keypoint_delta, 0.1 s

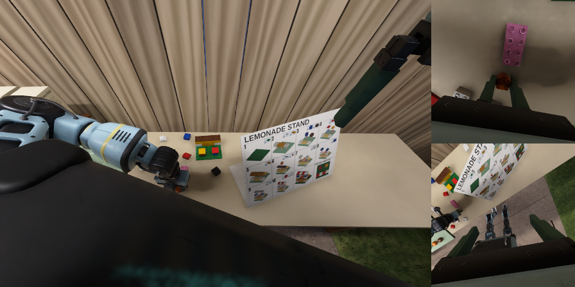R 223 125 122, 0 100 0, 94 0 -34, 110. L -152 577 221, 0 100 0, 99 0 -13, 30. Base. Head 20 52. Camera 1377, 0 79 62, 100 0 0

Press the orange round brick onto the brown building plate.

R500500500 L500499500470500504530500496 B500500500
